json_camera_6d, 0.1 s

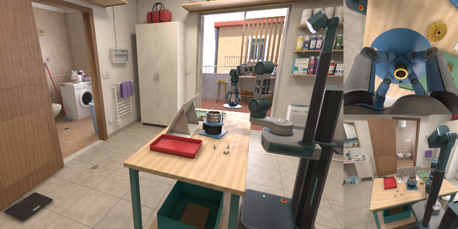R 528 -94 1659, 0 96 29, -66 -21 72, 41, tips 0 -29 156, 30 0 157, 0 31 157, -31 0 157. Base. Camera 585, -1 -96 -29
{"arm": {"position": [0.528, -0.094, 1.659], "rotation": [-0.751, 0.195, -0.631, -0.660, -0.215, 0.720], "gripper": 0.041, "thumb": [0.000, -0.029, 0.156], "index": [0.030, 0.000, 0.157], "middle": [0.000, 0.031, 0.157], "ring": [-0.031, 0.000, 0.157]}, "base": [0.000, 0.000, 0.000]}

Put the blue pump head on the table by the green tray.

{"arm": {"position": [0.563, -0.071, 1.707], "rotation": [-0.752, 0.201, -0.628, -0.659, -0.218, 0.720], "gripper": 0.027, "thumb": [0.000, -0.002, 0.142], "index": [-0.011, 0.000, 0.131], "middle": [0.000, -0.011, 0.131], "ring": [0.012, 0.000, 0.131]}, "base": [0.000, 0.000, 0.000]}
